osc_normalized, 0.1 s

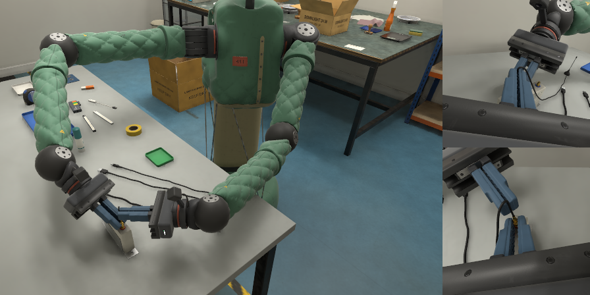R 930 -446 90, 42 70 -58, 86 -52 0, 7. L 937 -427 126, -10 -99 -5, -99 10 0, 2. Camera 1476 -253 689, -82 8 -57, 8 100 2

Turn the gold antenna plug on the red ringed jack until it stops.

[-0.001, -0.001, 0.000, 0.000, 0.000, 0.000, 0.99, 0.000, -0.001, 0.000, 0.000, 0.000, 0.000, 0.94]
